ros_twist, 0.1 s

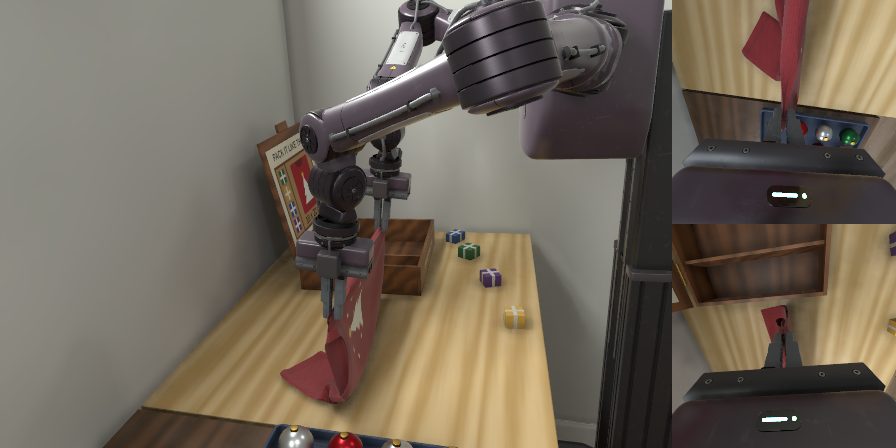R 423 -48 191, 11 0 -99, -99 0 -11, 4. L 424 342 191, 11 0 -99, -99 -1 -11, 7. Base. Camera 184 1066 604, 28 -90 -33, -96 -27 -8

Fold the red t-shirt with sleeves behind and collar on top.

right_twist: {linear: {x: -0.090, y: 0.003, z: -0.096}, angular: {x: -0.02, y: -0.15, z: 0.00}}
right_gripper: {position: 0.006}
left_twist: {linear: {x: -0.093, y: 0.001, z: -0.096}, angular: {x: 0.06, y: -0.22, z: 0.00}}
left_gripper: {position: 0.006}
cmd_vel: {linear: {x: 0.000, y: 0.000}, angular: {z: 0.00}}
